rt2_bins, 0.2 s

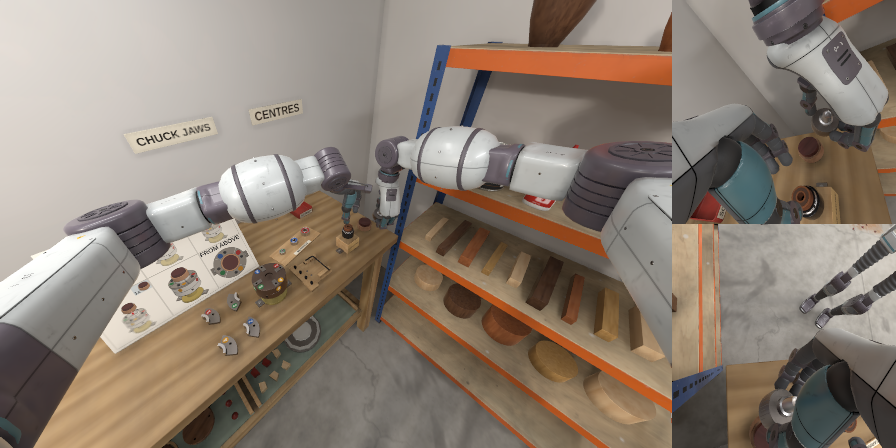R 824 -149 130, 55 15 -82, -82 -9 -57, 41, tips 21 26 153, 34 88 154, 9 88 154. L 776 -30 163, 1 -1 -100, -95 30 -1, 46, tips 22 -24 153, 34 -91 154, 9 -91 154. Base. Head 2 40. Camera 154 0 644, 76 2 -65, 3 -100 0

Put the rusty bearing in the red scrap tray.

0 127 128 128 128 128 128 198 128 128 128 128 128 128 128 128 128 128 127 123 129 130 128 156 128 128 128 128 128 128 128 128 128 128 128 128 128 128
